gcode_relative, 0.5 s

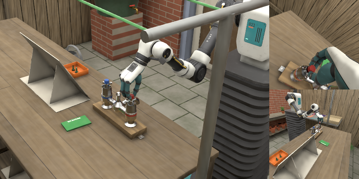R 586 -241 182, 0 0 -100, 100 -9 0, 14, tips 15 33 124, 24 62 125, 7 61 125, -10 43 56, -22 42 51. Base. Camera 1464 645 949, -61 -60 -51, -71 70 2

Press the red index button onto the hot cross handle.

G91 G1 X-0.1 Y-0.6 Z-12.5 A0.0 B0.0 C0.0 S0.0
